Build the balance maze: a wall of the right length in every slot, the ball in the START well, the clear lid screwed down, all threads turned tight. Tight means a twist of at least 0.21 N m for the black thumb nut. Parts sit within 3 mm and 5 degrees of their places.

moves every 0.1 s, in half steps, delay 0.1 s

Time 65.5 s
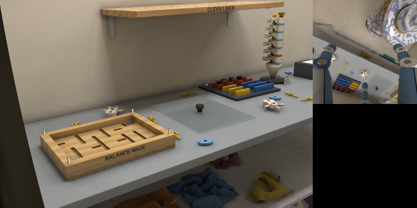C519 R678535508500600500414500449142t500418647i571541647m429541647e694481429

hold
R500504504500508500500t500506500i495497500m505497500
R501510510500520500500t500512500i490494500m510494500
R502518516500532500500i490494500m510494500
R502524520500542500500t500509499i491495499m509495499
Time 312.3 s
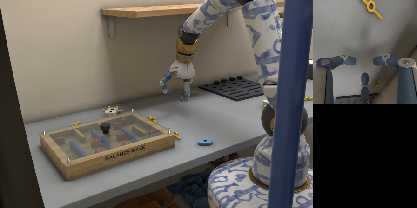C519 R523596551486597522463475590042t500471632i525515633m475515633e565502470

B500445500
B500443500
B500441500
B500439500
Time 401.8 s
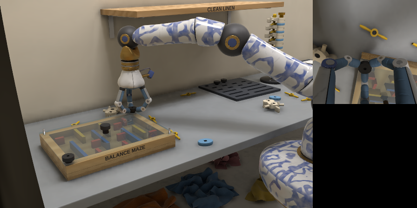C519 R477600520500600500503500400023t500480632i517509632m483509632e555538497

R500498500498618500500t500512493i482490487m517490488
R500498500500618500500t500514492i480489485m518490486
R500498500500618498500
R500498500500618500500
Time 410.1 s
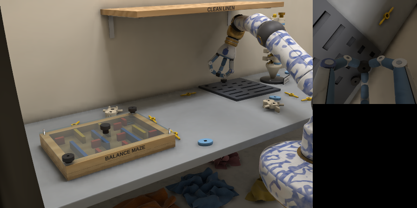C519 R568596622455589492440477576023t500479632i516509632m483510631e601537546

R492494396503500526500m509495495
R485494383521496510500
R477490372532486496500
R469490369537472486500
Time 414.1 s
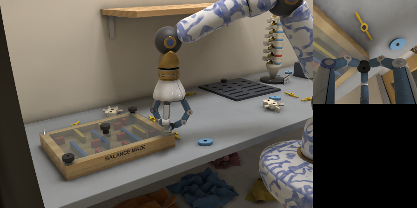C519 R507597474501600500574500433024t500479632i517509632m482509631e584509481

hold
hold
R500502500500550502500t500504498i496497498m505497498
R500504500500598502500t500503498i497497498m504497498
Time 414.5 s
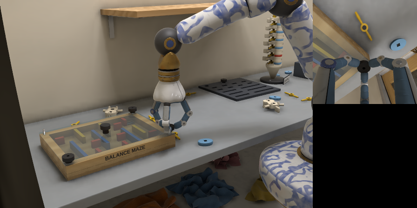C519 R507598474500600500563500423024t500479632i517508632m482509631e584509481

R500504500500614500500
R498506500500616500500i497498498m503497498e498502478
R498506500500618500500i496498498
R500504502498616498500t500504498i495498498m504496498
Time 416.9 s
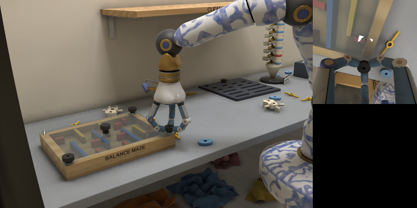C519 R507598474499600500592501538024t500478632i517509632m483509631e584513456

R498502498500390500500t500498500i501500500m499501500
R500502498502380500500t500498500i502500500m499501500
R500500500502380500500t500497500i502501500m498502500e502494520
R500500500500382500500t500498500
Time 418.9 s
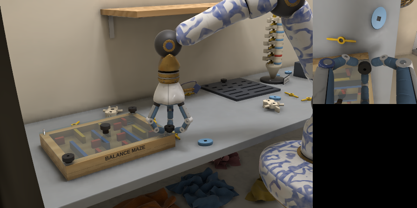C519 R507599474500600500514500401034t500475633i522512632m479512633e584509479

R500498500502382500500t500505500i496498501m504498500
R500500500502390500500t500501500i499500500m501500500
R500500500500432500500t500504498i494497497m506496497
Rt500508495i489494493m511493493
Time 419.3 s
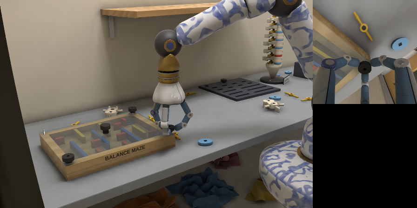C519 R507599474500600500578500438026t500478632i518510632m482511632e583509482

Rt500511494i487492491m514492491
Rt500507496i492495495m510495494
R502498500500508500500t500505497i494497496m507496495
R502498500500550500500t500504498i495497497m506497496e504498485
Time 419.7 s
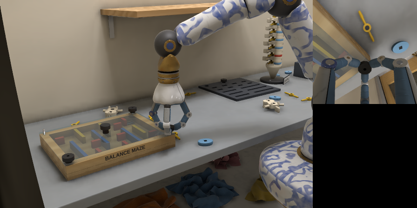C519 R507599474500600500573500432024t500479632i517509631m483510632e583509482

R502498500498594500500t500504498i496498498m505497497
R500498500498614500500
R500498502500618500500
R500498500500618500500
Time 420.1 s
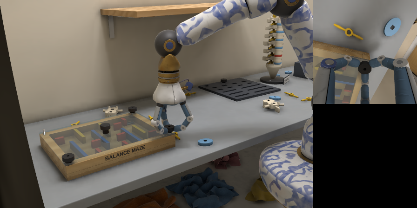C519 R507599474499600500508500400024t500479632i517509631m483511632e584509478

R502498500500618500500i495498497
R502498500500618498500i495499498
R500498500498618498500t500503498m505496497e500502478
R500498500498618500500i496499498
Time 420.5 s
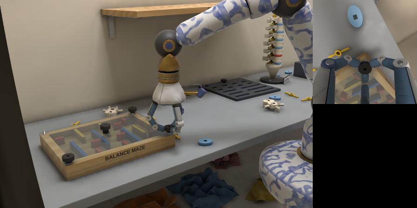C519 R507599474500600500427500432024t500480632i517510632m483511632e584509474

R500498500500616500500m504496497
R500500502500616500500
R500500502500618500500t500502499
R500498500500618498500t500503499
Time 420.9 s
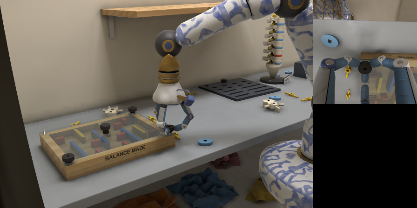C519 R507599474499600500401499515024t500479632i518510632m483510632e584510471

R500498500498618498500
R502500502500618500500t500504498i495498497e501502476
R502500502500618500500
R500500500500618500500i495499497
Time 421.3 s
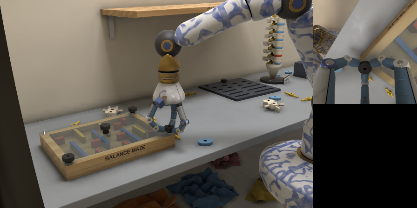C519 R507599474500600500450500587024t500479632i518510631m483510632e584510466

R500500502500618500500t500503498
R502498502500616500500
R502500502500616500500e501508472
R500500500500618500500
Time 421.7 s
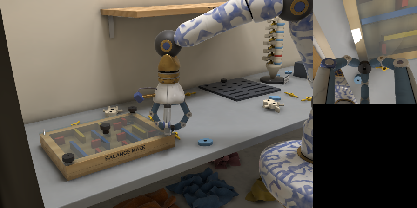C519 R507599474500600500547500588024t500479632i517510631m483510632e584512461

R500498500500618500500t500505498i494499498m505497497
R502500500498618500500t500505497i493498497m506496496
R502500500500602500500t500504498i495498498m505497497
R500498502500518500500t500501499i498499499m502499499
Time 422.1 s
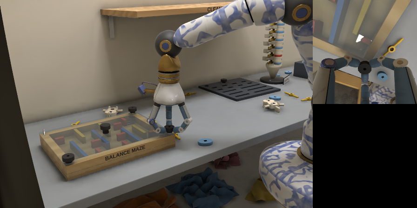C519 R507599474499600500594501533024t500479632i517509631m483510631e584513456

R500498500500428500500t500499500i501500500m499500500
R502500500500388500500t500498500i502501500m499501500e500492520
R502500500502382500500t500498500i502501500m499502500
R500498500500382502500t500498500i502501500m498502500
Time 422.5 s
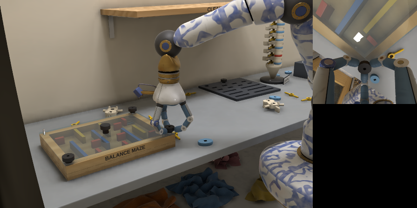C519 R507599474500600500551500586028t500477632i519511632m481510632e584512460

R500498500500382500500t500498500i502500500
R500500500500382500500i502500499
R500500500500384502500i501500500m499501500
R500498502500384502500i501501500
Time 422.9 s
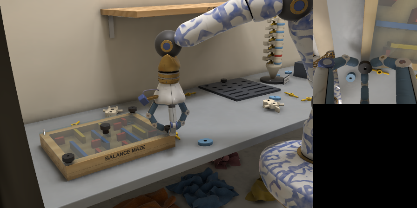C519 R507599474499600500464500593032t500475632i521511631m479512632e584510466

R500498500500382500500i501501501
R500500500500382500500i501501501e498500514
R500500500500382500500
R500500500500382500500m499500501
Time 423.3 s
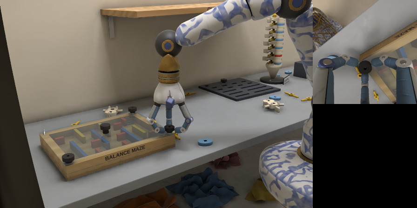C519 R507599474500600500405500530033t500475632i522512632m479512632e584510470

R500500502500384500500
R500498500500384502500
R500498500500382502500
R500500500502382500500
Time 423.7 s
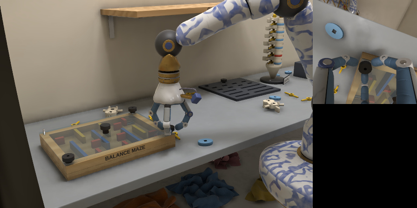C519 R507599474499600500424499435034t500475632i522512632m478512633e584509475

R500500500502384500500e499500510
R500498500500384500500
R502498500500382500500
R500500500500382502500
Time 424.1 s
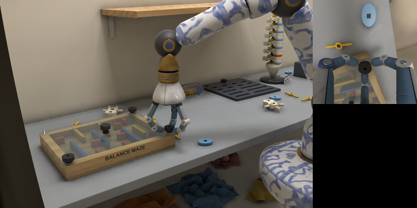C519 R507599474500600500503500400034t500475632i522512632m478512633e584509478

R500500500500382502500t500503501i498499501m503499500
R500500500500384500500t500505501i496498501m504498500
R500500500500392500500t500502500i498499500m502499499e499500510
R502500500500432502500t500504498i494497497m506497497
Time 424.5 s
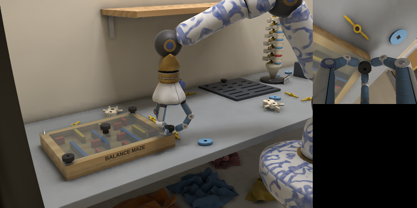C519 R507599474500600500571500430028t500478633i519511633m480511633e583509481

Rt500507495i490494493m511494493
R500498500500496500500t500509495i488493492m513493492
Rt500507496i492496495m510495494
Rt500505497i494497496m508496495
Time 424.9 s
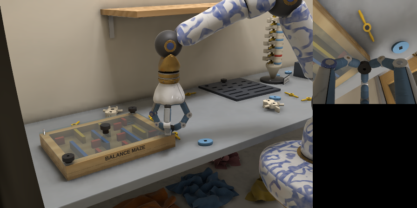C519 R507599474500600500578500438024t500480632i516510631m482510632e584509481

Rt500504498i495497497m507496496
Rt500503498i497497498m506497497
Rt500502498i497498498m505497497
R500496502i498498498m504497497
Rt500502499
hold
Rt500503499i497497498m506497497
Rt500504498i496497497m507496496
R500498502500528500500i495497497
R500498502500576500500
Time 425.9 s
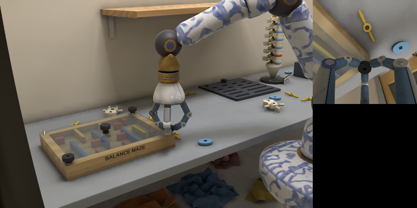C519 R507599474500600500573500432024t500480632i517510631m482511632e584509481

R500498502500608498500
R500498502500616498500t500503498i496497497m506495496
R500498502500618500500m505495496
R500498502500618500500
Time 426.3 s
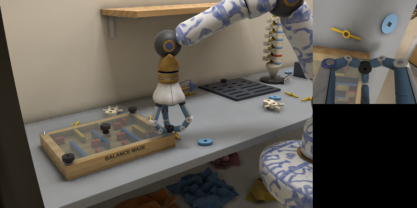C519 R507599474500600500497500400024t500480632i518510631m482511632e584509478

R500498502500618498500i495498497e500502478
R500498502500618498500
R502498500500618500500
R502498500500618500500m505497497
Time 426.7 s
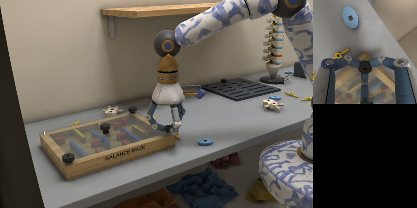C519 R507599474500600500420500441024t500480632i518510631m483509631e584509474

R500498500500618500500i494498496
R500498500500618500500
R500498500500618500500e502502478
R500498500500616500500
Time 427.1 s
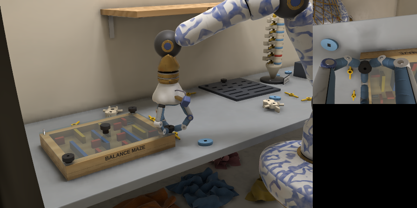C519 R507599474500600500404500526024t500480632i518509631m483509631e584510470

R500498500500616500500i493498497
R500498500500618500500t500504498
R500498500500618500500
R500498500500618500500e501506474
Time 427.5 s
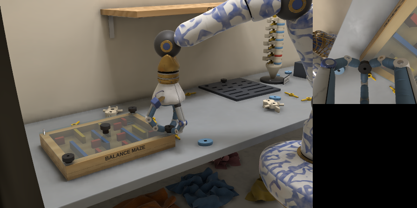C519 R507599474500600500460500592024t500480632i518509631m482509631e584511466

R500498500500618500500
R500498500500618500500
R500498502500618500500
R500500502500616500500t500503498i495498497m505498498
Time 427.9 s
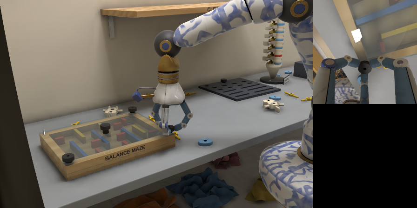C519 R507599474500600500547500588024t500480632i517510631m482509631e584512461

R500500502500616500500e496510468
R500498502500618500500m505499498
R498500502502564500500t500501499i498499499m503499499
R500500502502468500500t500501500i499500500m500499500
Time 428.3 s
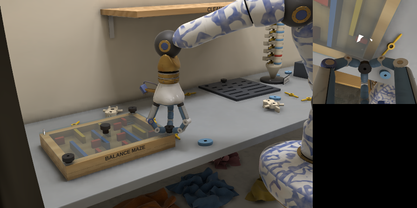C519 R507599474500600500592500538025t500479632i518510631m482509632e583514455

R500498502500404500500t500499500i501500500m499500500
R500498502500384500500t500498500i502500500m499501500
R500500500500380500500t500497500i502501500m499502500
R500500500500380500500i503501500
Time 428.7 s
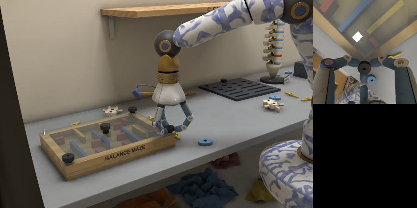C519 R507599474500600500541500591028t500477632i519510632m480509632e583512461

R500500500500382500500t500498500
R500498500500382500500i501501500e502496518
R500498500500382500500i501501500m499501500
R500500500500382500500m499502500
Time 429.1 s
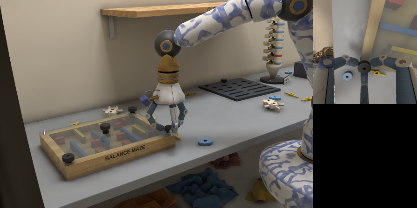C519 R507599474500600501454499589031t500476632i521512632m479510632e584511466

R500500502500382500500i501501501
R500498500500384500500
R502498500500384500500
R502500500500382498500
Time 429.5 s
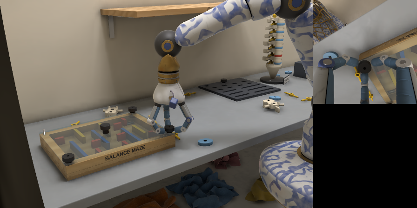C519 R507599474500600501400500508033t500475632i522512633m478512632e584510471

R500500500500382498500e497500512
R498500500500384500500
R500500500500384500500
R502498500500382500500
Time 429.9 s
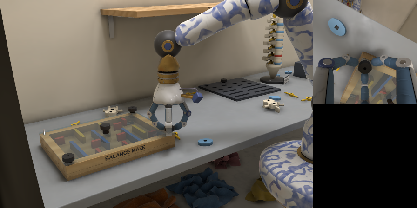C519 R507599474500600501424500435033t500475632i522512633m478512632e584510474

R500498500500382500500
R500500500500382500500
R500500500500382500500
R500498500500384500500e499500510
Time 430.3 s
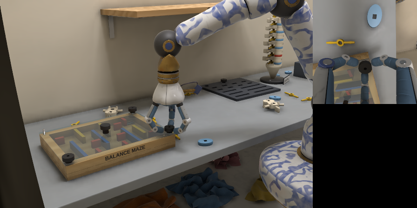C519 R507599474500600500504500400033t500475632i522512633m478512632e583509479

R500498500500384500500t500505500i496498500m504498500
R502500500500382500500t500504499i495497498m505497498
R502500502500410500500t500502501i498499500m501500501
R500500500500458500500t500501500i497498499m502499499
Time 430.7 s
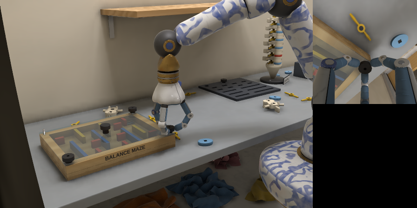C519 R507599474500600500575500434027t500479632i518511632m480510632e583510482

Rt500505497i491495495m510496495
Rt500510494i486491490m515492490
Rt500507496i490494493m511494493
R500498502500526500500
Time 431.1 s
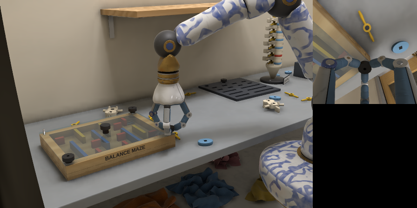C519 R507599474500600500576500435023t500481631i517510631m483510631e583510482

R500500502498574500500
R500500502498608502500t500505497m509495494
R500500502500618500500t500504498i492495495m508495495
R500500500500620498500t500503498i493496496m507495496e502500478
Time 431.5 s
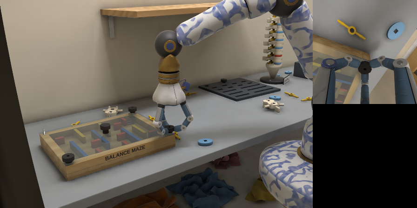C519 R507599474500600500520500402023t500481631i517510631m482510631e584509479

R500500502498620500500i494496496m507496496
R500500502500618500500t500503499i494497497m506496497
R500500502500618498500
R500500500498618500500
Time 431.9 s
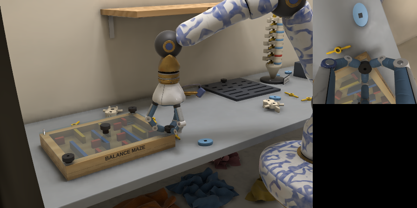C519 R507599474500600500435500424024t500480631i517510631m483510631e584509475

R500500502500618500500
R500500502500618498500e499502476
R500500500498616500500
R500500500498616500500
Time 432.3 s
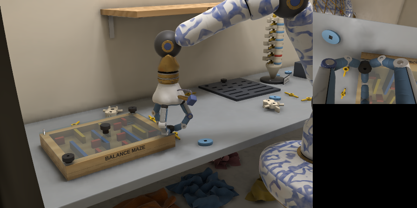C519 R507599474499600500400500504024t500480631i518510631m483510631e584510471

R500500500500618500500t500502499i494498497m504496497
R500502500500618498500
R500502500500618500500
R500500500500618500500e501506476
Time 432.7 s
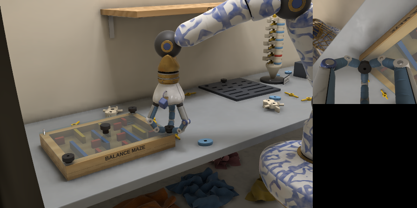C519 R507599474500600500441500581024t500479631i517510631m482509631e584510467

R502500500498618500500t500504498i494498497m506497497
R500502500500618500500i493497496m506496496
R500502500500616498500
R500500500500616500500m506496496e497508472
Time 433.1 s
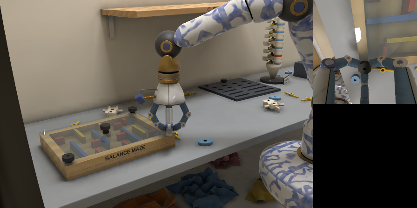C519 R507599474500600500537500593024t500480631i517510631m482509631e584512462

R500500500500618500500t500504498m507496496
R500500500500618500500t500505498
R500500500500618500500
R500500500500564500500t500502499i496498498m504498498
